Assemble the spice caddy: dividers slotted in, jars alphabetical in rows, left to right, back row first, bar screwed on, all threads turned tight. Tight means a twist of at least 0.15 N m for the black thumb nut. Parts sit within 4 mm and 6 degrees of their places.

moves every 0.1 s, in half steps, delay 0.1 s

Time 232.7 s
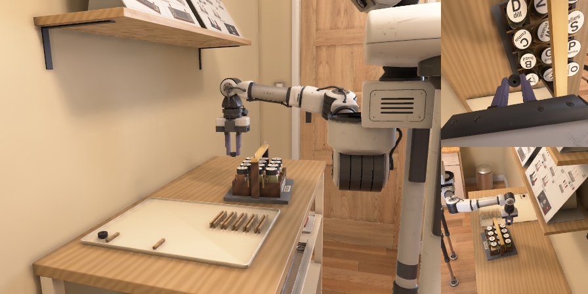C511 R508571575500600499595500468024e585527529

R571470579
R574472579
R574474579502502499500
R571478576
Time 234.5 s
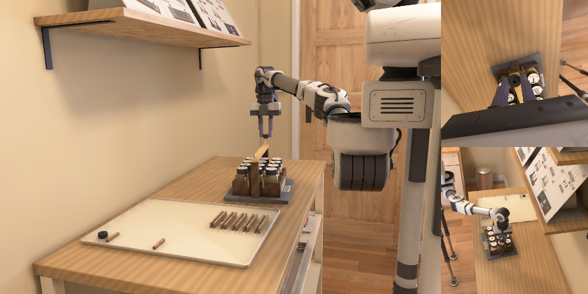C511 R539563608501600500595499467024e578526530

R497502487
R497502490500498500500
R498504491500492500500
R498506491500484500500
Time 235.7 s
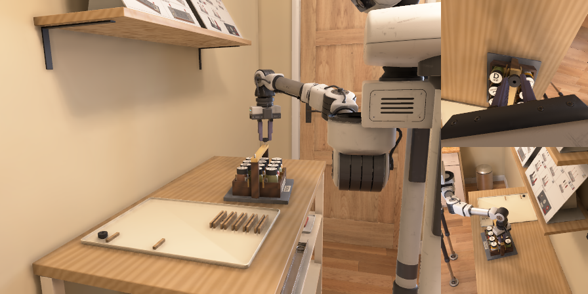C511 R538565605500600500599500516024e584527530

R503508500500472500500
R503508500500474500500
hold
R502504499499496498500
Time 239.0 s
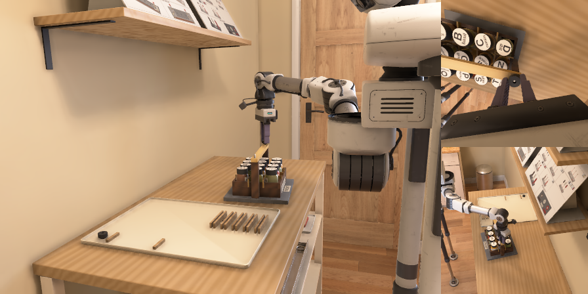C511 R538567605500600500491499600024e584521528

R502500499497606500500
R502500499499568498500
R502500499499526498500
hold
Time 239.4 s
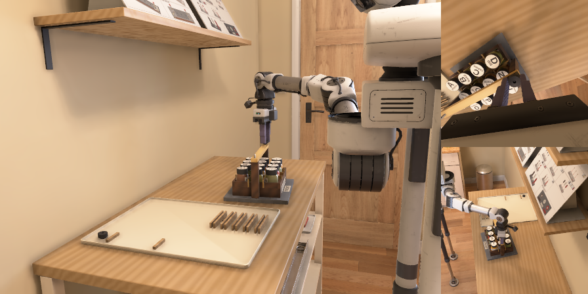C511 R538567605500600500557500582024e583519527

hold
R502500499500498500510
R502500499500498500509
hold
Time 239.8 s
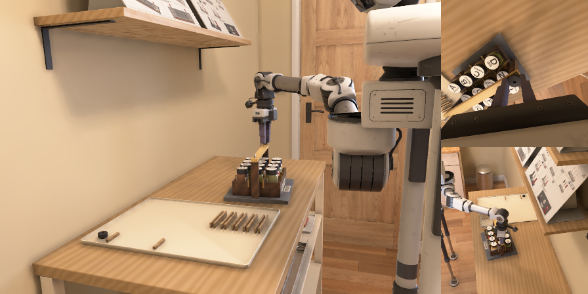C511 R538567605500600500558500581024e583519527

hold
hold
hold
R500500500500476500500
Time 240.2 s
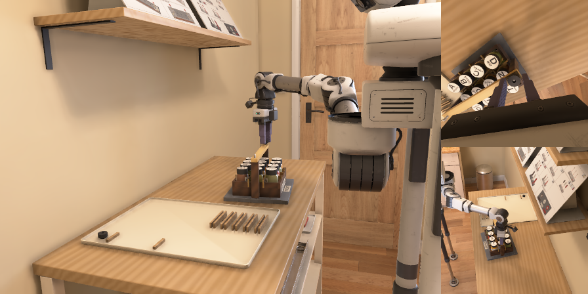C511 R539567605500600500558500581033e583519527

R500500500500432500500
R500500500500398500500
R500500500500386500500
R500500500500386500500
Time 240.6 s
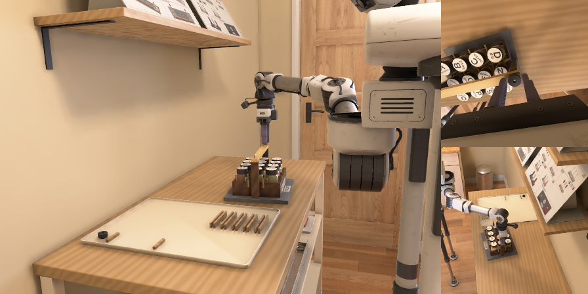C511 R538567605500600500520500598033e584520527

R500500500500386500500
R500500500500386500500
R500500500500386500500
R500500500500386500500
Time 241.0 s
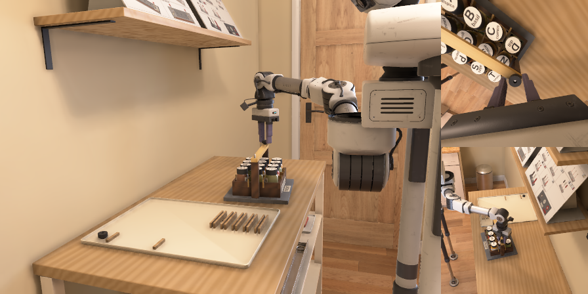C511 R538567605501600500441500580033e584522528

R500500500501386502500
R500500500501384502500
R500500500500384500500
R500500500500386500500
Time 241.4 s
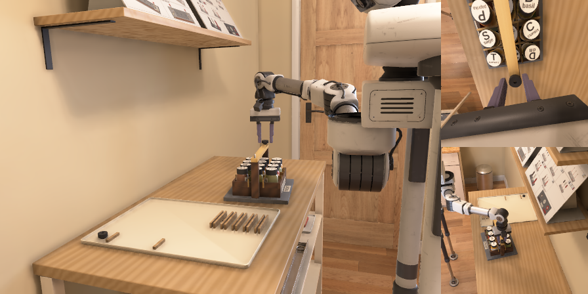C511 R538567605500600500400500510033e585524528

R498500501500386500500
R501500502500386500500
R500500500500386500500
R500500500501386502500
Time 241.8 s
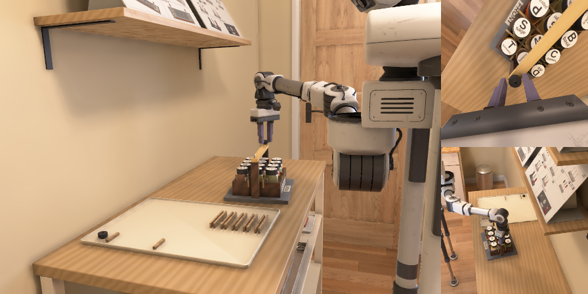C511 R538567605501600500426501433033e585525529

R500500500501386502500
R500500500500386500500
R499500498500386500500
R500500500500384500500
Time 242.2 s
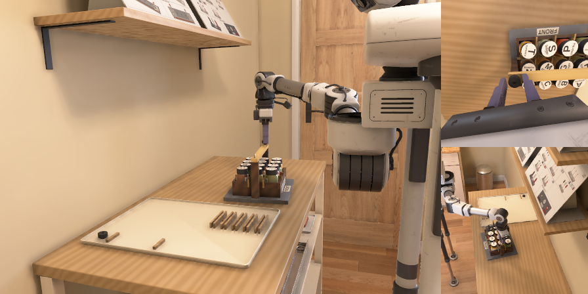C511 R539567605500600501500501400033e585526529

R500500500500384500500
R500500500500386500500
R500500500500386500500
R500500500500386500500
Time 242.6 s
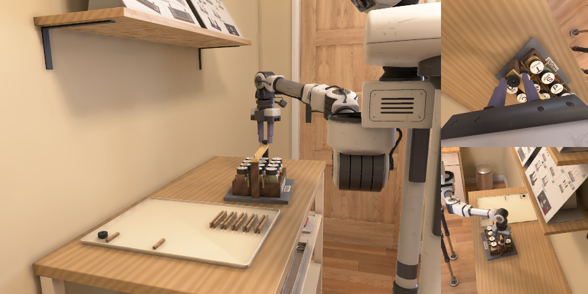C511 R538567605500600500574500433033e585528529

R500500500500386500500
R500500500500410500500
R500500500500454500500
hold
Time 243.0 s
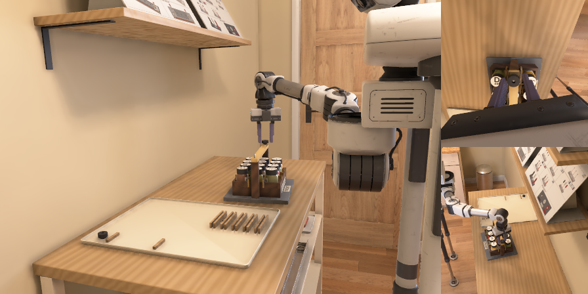C511 R538567605500600500600500504033e585529530

hold
R500500500500502500467
hold
hold
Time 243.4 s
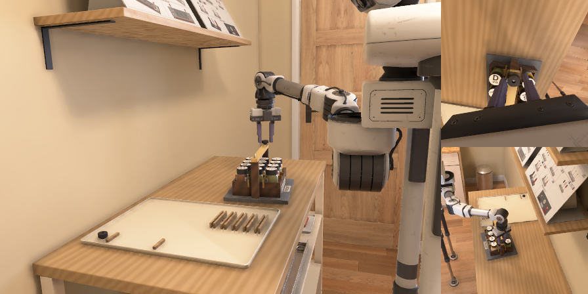C511 R538567605500600500600500509033e585529530

hold
hold
hold
R503500500500508500500
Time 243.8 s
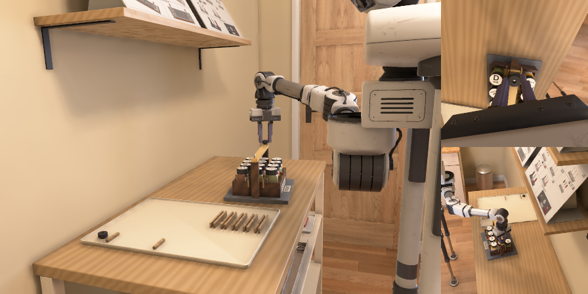C511 R538567605500600500600500509024e585529530

R503500500499546498500
R503500500499588498500
R503502500500610500500
R503502500500616500500
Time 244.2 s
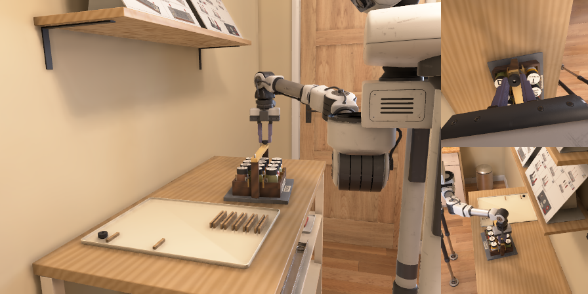C511 R538567605499600500595500468024e585528530

R503502500499616498500
R503502500499616498500
R503502500499616498500
R504502499499616498500
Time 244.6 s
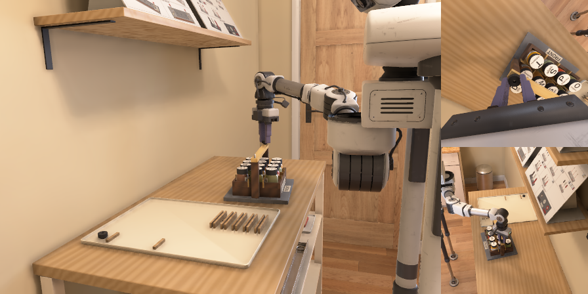C511 R538567605499600501540501408024e585527529

R504502499499616498500
R504502499499618498500
R504502499499618498500
R504502499497616500500
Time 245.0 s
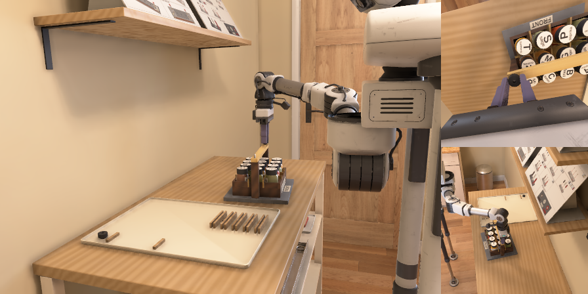C511 R538567605500600501458501409024e585526529

R503502497497616500500
R503502497497616500500
R503502497499616498500
R503502497497616497500
